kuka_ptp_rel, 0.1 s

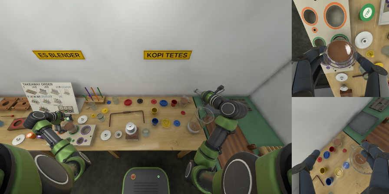R joints 29 3 139 43 -86 109, 527 -363 365, 63 -25 -73, -59 -77 -25, 105, tips 0 -62 146, 12 61 146, -12 61 146. L joints 53 16 91 37 -90 119, 442 584 134, 0 0 -100, 97 -25 0, 64, tips 0 41 146, 12 -41 146, -12 -40 146. Torso joints 676. Base. Head 0 52. Camera 109 1 896, 62 0 -78, 0 -100 0

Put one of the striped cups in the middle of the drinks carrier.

R: GRIP(106.0)
L: PTP_REL {A1 0.04, A2 -0.12, A3 -0.94, A4 0.04, A5 0.84, A6 -0.66}
L: GRIP(49.9)
